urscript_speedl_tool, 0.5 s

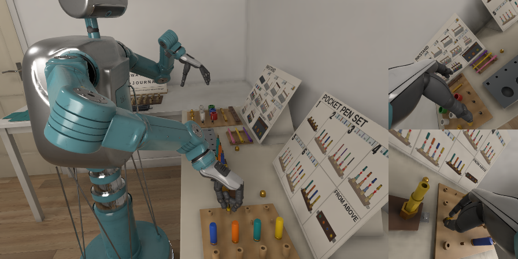R 64 466 540, 0 100 0, 88 0 -47, 3, tips 15 34 125, 15 62 126, 7 43 74. L -14 267 1147, 0 100 0, -100 0 -3, 96, tips 15 12 123, 21 -106 124, 4 -106 125. Base. Camera 492, -3 40 92, 100 7 0

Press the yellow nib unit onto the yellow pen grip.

speedl(in_tool([0.000, 0.000, 0.002, 0.00, 0.00, 0.00]), a=5) # right
rq_move(255) # right
set_thumb([0.002, 0.011, -0.003]) # right
set_index([0.003, -0.017, -0.003]) # right
set_middle([0.000, 0.000, -0.002]) # right
speedl(in_tool([0.000, 0.000, 0.000, 0.00, 0.00, 0.00]), a=5) # left
rq_move(0) # left
set_thumb([0.000, 0.000, 0.000]) # left
set_index([0.000, 0.000, 0.000]) # left
set_middle([0.000, 0.000, 0.000]) # left
set_base([0.000, 0.000, 0.000])
